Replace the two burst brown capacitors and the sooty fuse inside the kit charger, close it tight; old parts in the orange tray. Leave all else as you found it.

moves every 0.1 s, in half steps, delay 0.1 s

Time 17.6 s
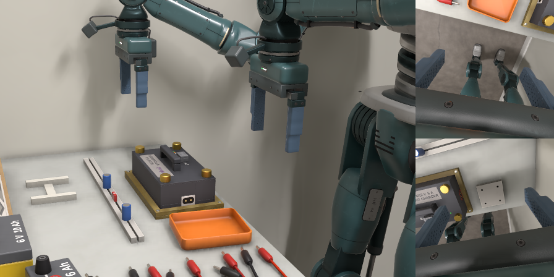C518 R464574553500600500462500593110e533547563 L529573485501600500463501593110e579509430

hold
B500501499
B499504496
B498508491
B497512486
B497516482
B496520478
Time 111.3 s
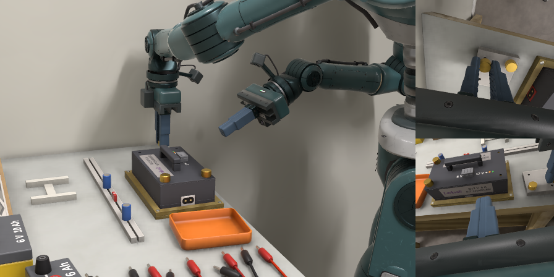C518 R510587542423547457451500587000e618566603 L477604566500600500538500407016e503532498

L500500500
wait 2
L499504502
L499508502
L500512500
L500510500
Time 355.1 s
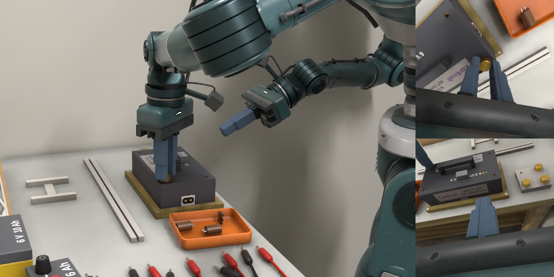C518 R510587543418547466461500592000e612563611 L484594495500600500437500422016e506521426

L500500500499610502500
L500500500499610502500
L500500500499608502500
L500500500500610500500
L500500500502610501500
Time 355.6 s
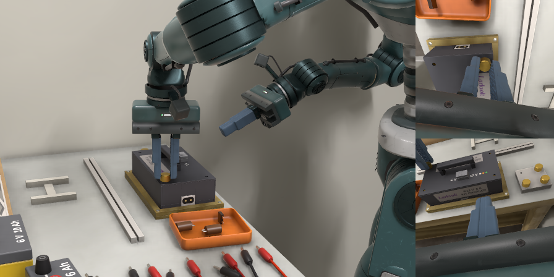C518 R510587543418547466461500592000e612563611 L484594495500600500401500510016e504518426

L500500500500610503500e493484502
L500500500500610503500
L500500500500610503500
L500500500502608501500
L500500500502610501500
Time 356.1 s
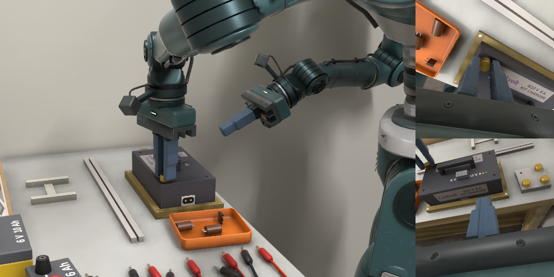C518 R510587543418547466461500592000e612563611 L484594495500600500455500589016e503515427

L500500500502610501500
L500500500500610503500
L500500500500610503500
L500500500500608500500
L500500500500608500500e492484506
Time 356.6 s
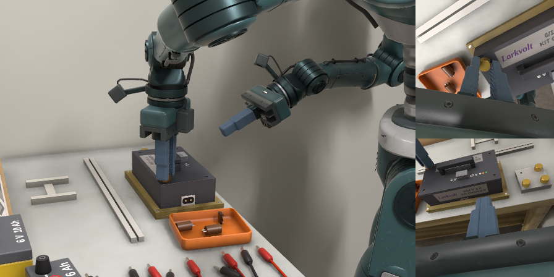C518 R510587543418547466461500592000e612563611 L484594495500600500551500586016e502513427

L500500500499602502510
L500500500499566502500
L500500500500524500500
hold
L500500500500492500500
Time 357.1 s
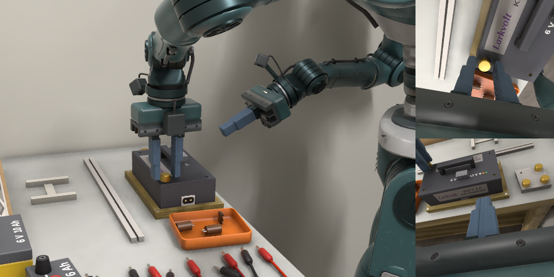C518 R510587543418547466461500592000e612563611 L484594495500600500590500543026e501511428

L500500500500456500500
L500500500500416500500
L500500500501394498500
L500500500501390498500
L500500500500390500500
